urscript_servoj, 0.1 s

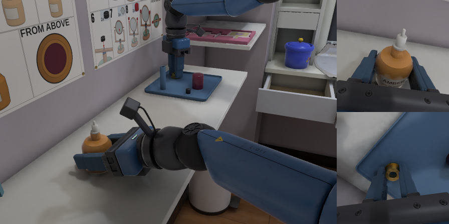R joints 17 46 37 0 -83 -80, 650 -387 23, 0 0 -100, -90 45 0, 26. L joints -24 -10 91 -72 -31 -100, 547 126 32, 95 11 -29, 12 -99 0, 59. Torso joints 785. Base. Camera 173 467 358, 46 -77 -45, -86 -51 -1
servoj([0.2913, 0.7967, 0.6515, -0.0019, -1.4488, -1.4003]) # right
rq_move(185) # right
servoj([-0.4256, -0.1773, 1.5858, -1.2637, -0.5478, -1.7525]) # left
rq_move(94) # left
set_torso([0.785])
set_base([0.000, 0.000, 0.0000])

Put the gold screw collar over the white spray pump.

servoj([0.2912, 0.7827, 0.6953, -0.0001, -1.4729, -1.4003]) # right
rq_move(254) # right
rq_move(121) # left
set_base([0.000, 0.000, 0.0001])
